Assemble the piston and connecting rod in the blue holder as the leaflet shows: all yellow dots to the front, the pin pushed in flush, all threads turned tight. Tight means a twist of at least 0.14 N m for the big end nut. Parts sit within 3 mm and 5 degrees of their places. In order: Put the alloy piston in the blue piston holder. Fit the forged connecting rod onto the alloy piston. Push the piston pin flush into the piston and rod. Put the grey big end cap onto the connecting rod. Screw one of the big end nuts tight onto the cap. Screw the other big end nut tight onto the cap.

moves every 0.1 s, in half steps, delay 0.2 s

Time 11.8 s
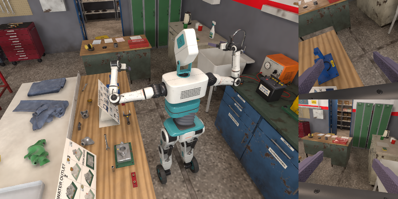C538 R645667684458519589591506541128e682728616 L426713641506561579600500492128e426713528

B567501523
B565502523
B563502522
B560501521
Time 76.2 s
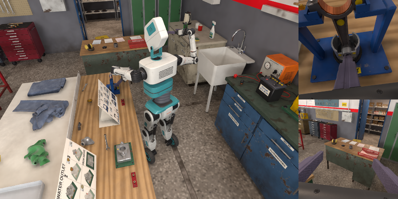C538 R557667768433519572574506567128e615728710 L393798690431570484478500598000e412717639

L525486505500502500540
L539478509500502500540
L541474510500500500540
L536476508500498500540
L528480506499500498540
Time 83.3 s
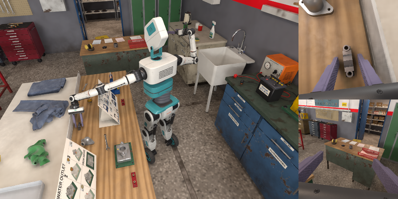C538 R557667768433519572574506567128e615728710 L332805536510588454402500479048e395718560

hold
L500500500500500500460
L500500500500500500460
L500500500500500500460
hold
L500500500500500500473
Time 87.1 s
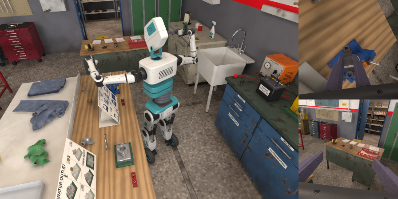C538 R557667768433519572574506567128e615728710 L361744673503589546543458580022e389706577

L570494556502566546500
L563494542498560544500
L554494530495554539500
L542500521493544531500
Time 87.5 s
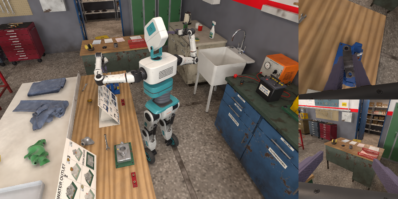C538 R557667768433519572574506567128e615728710 L376743685495588547586480547022e389706582

L532510515494532523500
L521520509497520515500
L511534503499510507500e500502496
L502532499e501506493
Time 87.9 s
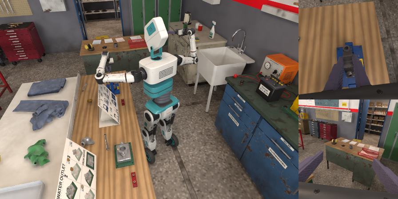C538 R557667768433519572574506567128e615728710 L384745689490588546597499523022e389706586

L499514498e500502496
Le500498500
hold
hold
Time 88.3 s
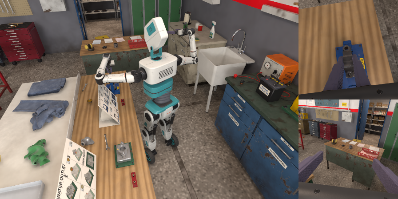C538 R557667768433519572574506567128e615728710 L384749689490588546598500522022e389707585

hold
L500500500
hold
L500502500
L500504500
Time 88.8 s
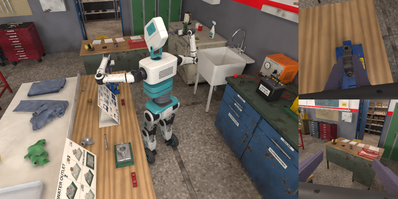C538 R557667768433519572574506567128e615728710 L384750689490588546598500522022e389707585

L500506500
L500504500
L500506500
L500506500
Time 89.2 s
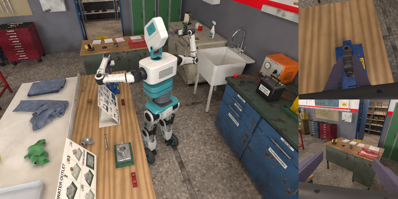C538 R557667768433519572574506567128e615728710 L384751689490588546598500522022e389707585

L499508498
L500510500
hold
hold
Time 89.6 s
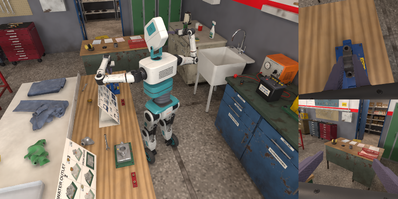C538 R557667768433519572574506567128e615728710 L384753689490588546598500522022e389708584

hold
L500506500
L500514500
L500520500
L499522498
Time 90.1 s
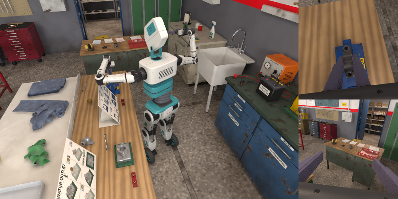C538 R557667768433519572574506567128e615728710 L384754689490588546598500522022e389708584

L500524500
L502524499
L502520499
L500514500
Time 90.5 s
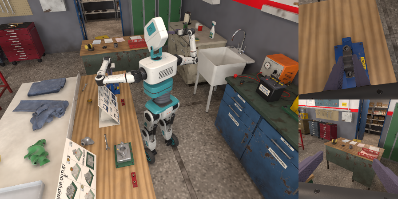C538 R557667768433519572574506567128e615728710 L384759689490588546598500522022e389710584

L500508500
hold
hold
L500504500500500500516
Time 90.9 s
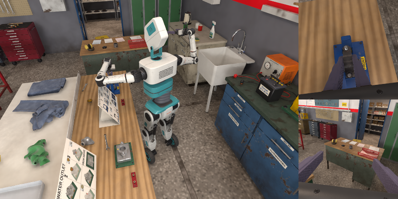C538 R557667768433519572574506567128e615728710 L384761689490588546598500522022e389711583

hold
hold
hold
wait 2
L501492497
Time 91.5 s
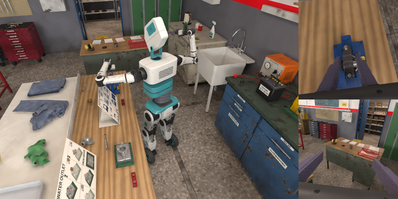C538 R557667768433519572574506567128e615728710 L384762689490588546598500522038e389711584

L502480490
L503462485
L505448479
L505448479
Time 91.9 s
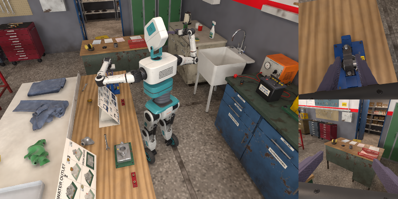C538 R557667768433519572574506567128e615728710 L384758687490588546598500522038e389710582

L504460482
L503474489
hold
L499498498
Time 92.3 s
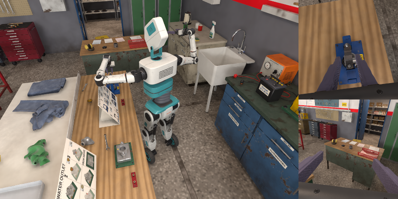C538 R557667768433519572574506567128e615728710 L385749683490588546598500522038e389707579

hold
hold
L511506483494506501486
L526514459488510502500
L540526438481516503500
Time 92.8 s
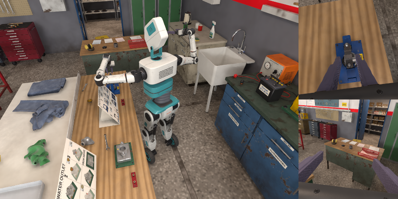C538 R557667768433519572574506567128e615728710 L385749683490588546598500521038e389707579

L549538425474520502500
L552548423474520502500
L551556426476520501500
L549562429477518499500
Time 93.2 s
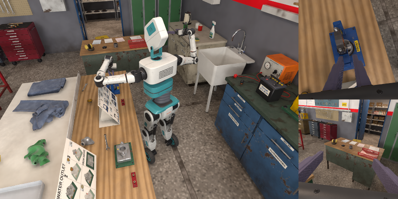C538 R557667768433519572574506567128e615728710 L394755669492594533600505508024e390707573

L546568433478518498500
L543572437481516499500e505504475
L543572439483516498500e505504479
L541572445485516497500e505514484
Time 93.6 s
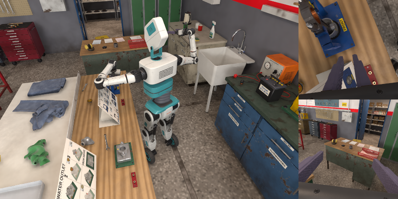C538 R557667768433519572574506567128e615728710 L406771652496599517600505492024e391709568

L539576446485514497500
L539578446486512498500
L537576449487512498500
L530560459490510498500
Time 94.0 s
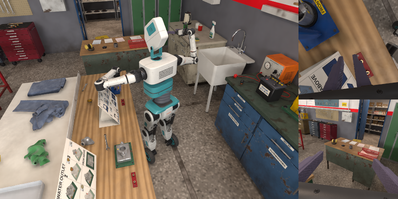C538 R557667768433519572574506567128e615728710 L414786641499600507598502482024e392712565

L521542471493508499500
L510522485
hold
L500500500
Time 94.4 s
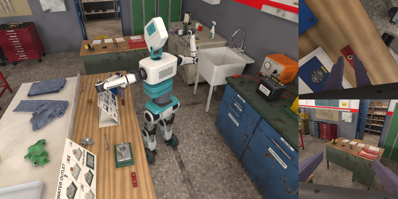C538 R557667768433519572574506567128e615728710 L419797633500600500597500475024e393715564

hold
L500502500
L500510500499506498500
L500520500499512498500
L500526500500510500500
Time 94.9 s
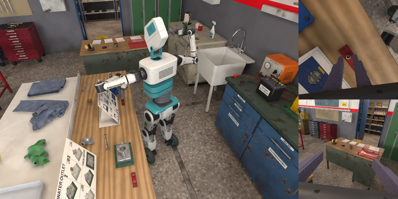C538 R557667768433519572574506567128e615728710 L420799633500600500596500474024e393716564

L500530500
L500520500
hold
hold
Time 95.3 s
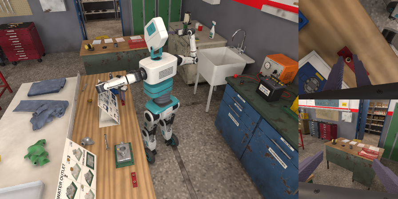C538 R557667768433519572574506567128e615728710 L420804633500600500595500469024e393718565

L500500500500500500476
hold
hold
hold
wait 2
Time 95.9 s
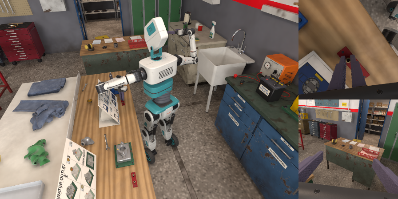C538 R557667768433519572574506567128e615728710 L420804633500600500595500469012e393718565

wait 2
L498478501
L498456505500496500500
L496452518501484497500
L494460535503470492500
L489464556503454489500
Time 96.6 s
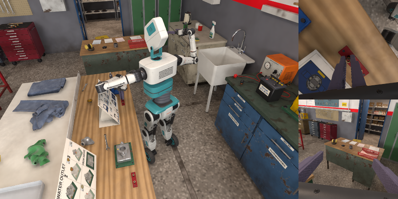C538 R557667768433519572574506567128e615728710 L419797635501600501597499474012e393716565

L483464570504440486500
L477454582503430485500e489492544
L475446585503424485500
L473438586502422486500
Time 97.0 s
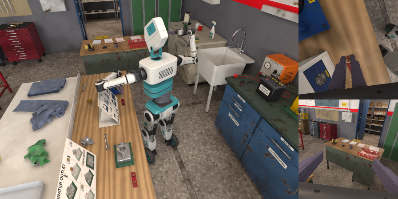C538 R557667768433519572574506567128e615728710 L416790647509600504599491510012e391715573

L469436584500422487500
L467432578495420487500
L464430573492420489500
L459428569488418490500
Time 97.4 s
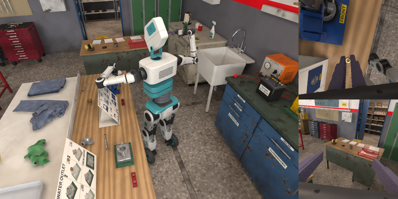C538 R557667768433519572574506567128e615728710 L410776665515598511575481564012e389713585

L456428566487416493500
L452430564485414497500
L448434561483414498500
L446444553483416502500
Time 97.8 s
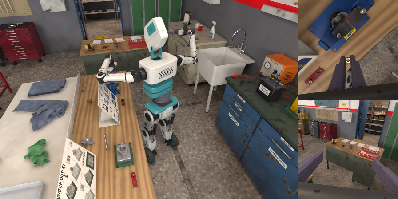C538 R557667768433519572574506567128e615728710 L401760680515598512521485597012e390707601

L448454543483422507500
L450466533485430510500
L453480527488438511500
L463494520490450512500
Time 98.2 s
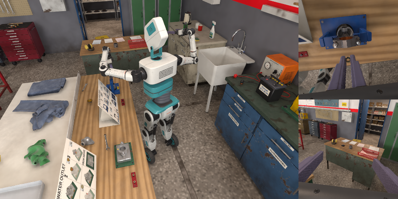C538 R557667768433519572574506567128e615728710 L390748691508599506461498592012e395699617

L473508512494464510500
L486524507497482506500
L495538503498494501500
L498528501
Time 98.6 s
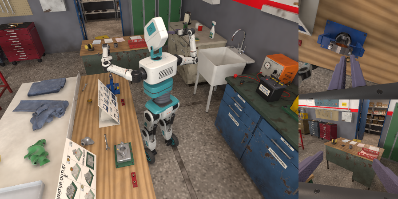C538 R557667768433519572574506567128e615728710 L383748695500600501433500574012e398697623

hold
L502500499
hold
hold
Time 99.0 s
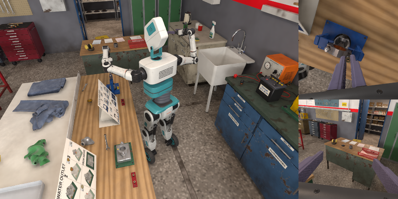C538 R557667768433519572574506567128e615728710 L382752695500600500432500573012e398699623

L500504500
L501508502
L500510500
L500508500
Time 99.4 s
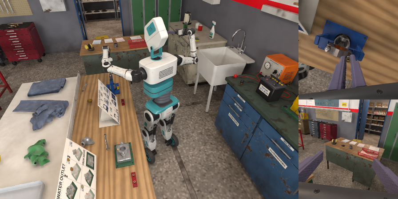C538 R557667768433519572574506567128e615728710 L382753695500600500432500573012e398699623

L500510500
L500512500
L500508500
L500504500
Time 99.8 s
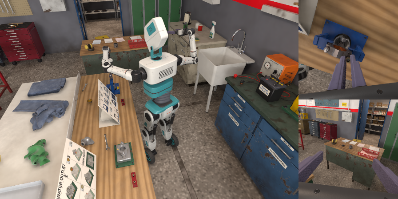C538 R557667768433519572574506567128e615728710 L383755695500600500432500573012e398701623

hold
hold
L500504500500546500500
L500504500500592500500
L500504500500610500500
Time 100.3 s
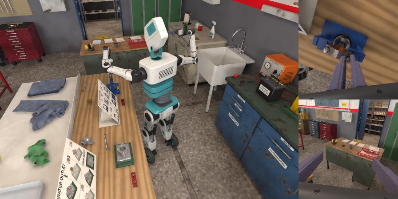C538 R557667768433519572574506567128e615728710 L383755695500600500435500576012e398700623

L500504500500612500500
L500504500500612500500
L500504500500612500500
L500504500500612500500
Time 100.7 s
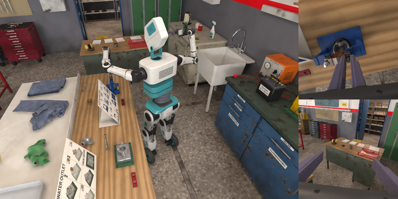C538 R557667768433519572574506567128e615728710 L383755695500600500511500599012e398700623

L500504500500612500500
L500504500500612500500
L500504500500612500500
L500504500500612500500
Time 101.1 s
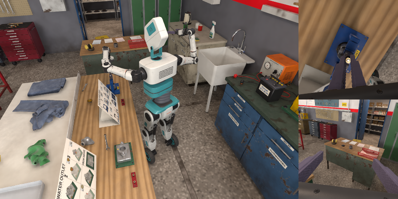C538 R557667768433519572574506567128e615728710 L383755695500600500581500558012e398700623

L500504500500612500500
L500504500500612500500
L500504500501612502500
L500504500501612502500
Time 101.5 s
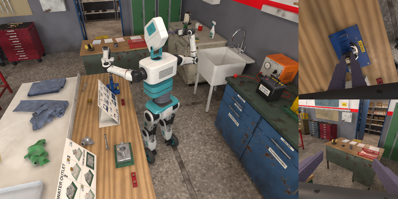C538 R557667768433519572574506567128e615728710 L383756695500600500598500479012e398699623

L500504500500612500500
L500504500500612500500
L500504500500612500500
L500504500498612501500
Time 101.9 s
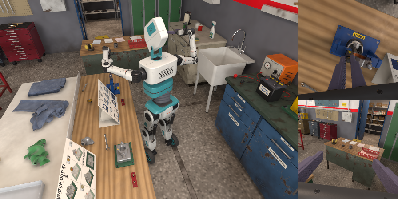C538 R557667768433519572574506567128e615728710 L383756695500600501550500413012e398699622

L500504500499610503500
L500504500501610502500
L500504500500612500500
L500504500500612500500
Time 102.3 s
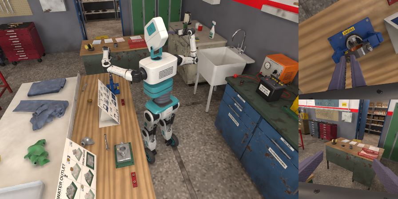C538 R557667768433519572574506567128e615728710 L383756695500600500469500405012e398699622

L500504500498604501510
L500502500498566501508
L500500500500524500500
hold
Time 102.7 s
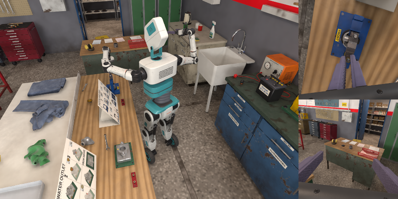C538 R557667768433519572574506567128e615728710 L383756695500600500412500453012e398699622

L500500500500492500500
L500500500500452500500
L500500500500410500500
L500500500500390500500
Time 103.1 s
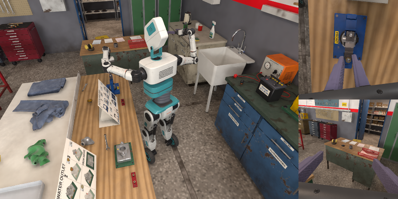C538 R557667768433519572574506567128e615728710 L383756695500600500413500451020e398699622

L500500500500384500500
L500500500500384500500
L500500500499384498500
L500500500499384498500
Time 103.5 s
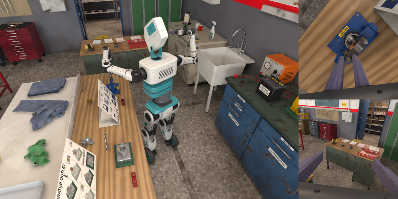C538 R557667768433519572574506567128e615728710 L383756695500600500477500403020e398699622

L500500500500386500500
L500500500500386500500
L500500500500384500500
L500500500500384500500
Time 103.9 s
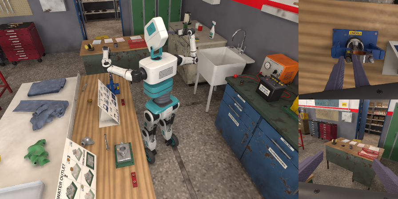C538 R557667768433519572574506567128e615728710 L383756695500600500560500420020e398699623

L500500500500384500500
L500500500500384500500e499492498
L500500500500386500500
L500498500501386502500
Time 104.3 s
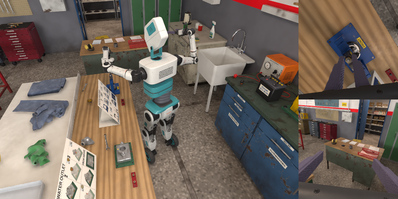C538 R557667768433519572574506567128e615728710 L383756695501600500600499495020e398699623

L500500500500384500500
L500500500500384500500
L500502500500386500500
L500500500500386500500
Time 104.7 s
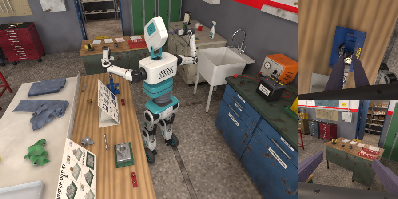C538 R557667768433519572574506567128e615728710 L383755695500600500568500573020e398699622

L500500500500384500500
L500500500500384500500
L500500500500384500500
L500500500500384500500
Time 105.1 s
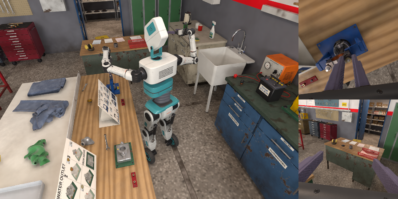C538 R557667768433519572574506567128e615728710 L383756695500600500477500597020e398699622

L500500500500394500480
L500500500500434500500
L500500500499476498500
hold
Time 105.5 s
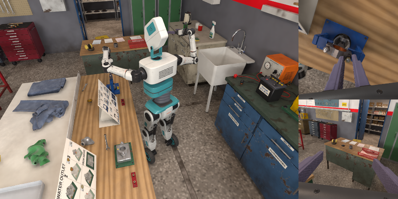C538 R557667768433519572574506567128e615728710 L382756695500600500420500561020e398700622

hold
hold
hold
hold
L500500500500548500500
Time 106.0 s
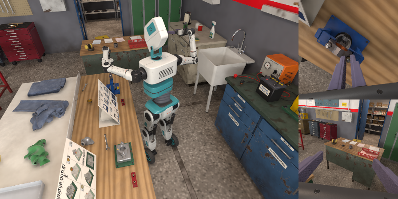C538 R557667768433519572574506567128e615728710 L383756695500600500418500557012e398700623

L500500500501598502500
L500500500501614502500
L500500500500614500500
L500500500500616500500
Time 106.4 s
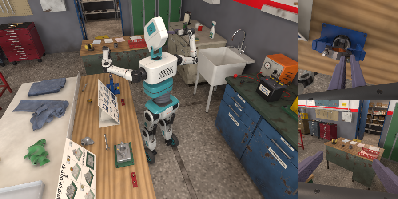C538 R557667768433519572574506567128e615728710 L383756695500600500462500593012e398699623

L500500500500616500500
L500500500500614500500
L500500500500614500500
L500500500500616500500
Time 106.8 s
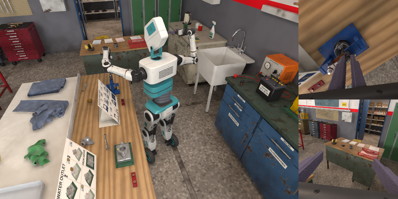C538 R557667768433519572574506567128e615728710 L383756695500600500546500589012e398699623

L500500500500616500500
L500500500500616500500
L500500500500616500500
L500500500500614500500
